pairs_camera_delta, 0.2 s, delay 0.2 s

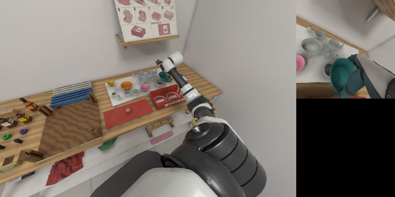R 142 -185 809, -1 66 75, -4 -75 66, 96, tips 15 -17 120, 21 107 123, 4 96 125, -12 97 122, -27 96 107. Base. Camera 608, 2 -66 -75

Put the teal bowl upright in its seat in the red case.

position x=-23 y=+76 z=-65 rotation rx=+0.1 ry=+9.2 rz=+11.7 grip=-8 thumb thumb_x=-1 thumb_y=+3 thumb_z=+1 index index_x=+0 index_y=-2 index_z=+1 middle middle_x=+0 middle_y=-7 middle_z=+0 ring ring_x=+0 ring_y=+0 ring_z=+0 little little_x=+0 little_y=+2 little_z=-1 | base forward=+0 left=+0 turn_left=+0.0
